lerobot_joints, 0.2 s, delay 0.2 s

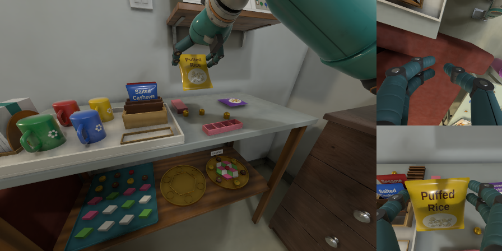R joints 62 51 -29 129 21 -92 147, 580 -174 187, 84 2 -54, 4 -100 2, 92, tips 0 -57 146, 12 53 147, -12 53 146. L joints 65 101 -28 111 104 -97 48, 419 401 206, 1 0 -100, -97 -24 -1, 13, tips 0 16 146, 12 -14 147, -12 -14 147. Torso joints 415. Base. Head -18 28. Camera 187 -28 193, 84 -27 -47, -31 -95 0
{"right_j1.pos": 62.3, "right_j2.pos": 50.9, "right_j3.pos": -29.0, "right_j4.pos": 129.4, "right_j5.pos": 21.2, "right_j6.pos": -92.3, "right_j7.pos": 146.7, "right_grip.pos": 73, "right_thumb_x.pos": 0.0, "right_thumb_y.pos": -56.9, "right_thumb_z.pos": 145.7, "right_index_x.pos": 11.5, "right_index_y.pos": 52.6, "right_index_z.pos": 146.6, "right_middle_x.pos": -11.5, "right_middle_y.pos": 52.5, "right_middle_z.pos": 146.5, "left_j1.pos": 64.6, "left_j2.pos": 100.8, "left_j3.pos": -27.8, "left_j4.pos": 111.4, "left_j5.pos": 104.3, "left_j6.pos": -96.9, "left_j7.pos": 48.5, "left_grip.pos": 10, "left_thumb_x.pos": 0.0, "left_thumb_y.pos": 15.6, "left_thumb_z.pos": 145.6, "left_index_x.pos": 11.5, "left_index_y.pos": -14.3, "left_index_z.pos": 147.0, "left_middle_x.pos": -11.5, "left_middle_y.pos": -14.1, "left_middle_z.pos": 146.6, "t1.pos": 414.7, "forward.pos": 0.0, "left.pos": 0.0, "turn_left.pos": 0.0, "pan.pos": -18.1, "tilt.pos": 28.0}

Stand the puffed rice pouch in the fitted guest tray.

{"right_j1.pos": 61.5, "right_j2.pos": 34.4, "right_j3.pos": -42.0, "right_j4.pos": 123.8, "right_j5.pos": -15.8, "right_j6.pos": -84.5, "right_j7.pos": 151.0, "right_grip.pos": 62, "right_thumb_x.pos": 0.0, "right_thumb_y.pos": -41.0, "right_thumb_z.pos": 146.1, "right_index_x.pos": 11.5, "right_index_y.pos": 40.9, "right_index_z.pos": 146.7, "right_middle_x.pos": -11.5, "right_middle_y.pos": 39.6, "right_middle_z.pos": 146.6, "left_j1.pos": 64.6, "left_j2.pos": 100.8, "left_j3.pos": -27.8, "left_j4.pos": 111.5, "left_j5.pos": 104.4, "left_j6.pos": -96.8, "left_j7.pos": 48.4, "left_grip.pos": 10, "left_thumb_x.pos": 0.0, "left_thumb_y.pos": 15.7, "left_thumb_z.pos": 145.6, "left_index_x.pos": 11.5, "left_index_y.pos": -14.4, "left_index_z.pos": 147.0, "left_middle_x.pos": -11.5, "left_middle_y.pos": -14.2, "left_middle_z.pos": 146.5, "t1.pos": 414.8, "forward.pos": 0.0, "left.pos": 0.1, "turn_left.pos": 0.0, "pan.pos": -18.1, "tilt.pos": 28.0}
